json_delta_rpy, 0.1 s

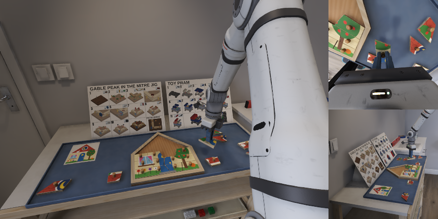R 556 -143 90, 0 -1 -100, 62 -78 1, 11. Camera 22 165 548, 87 -15 -47, -17 -98 -1

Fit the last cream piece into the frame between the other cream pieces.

{"arm": {"position": {"x": 0.3, "y": 17.9, "z": -0.1}, "rotation": {"roll": 0.1, "pitch": -0.2, "yaw": -11.1}, "grip": 0.00}}
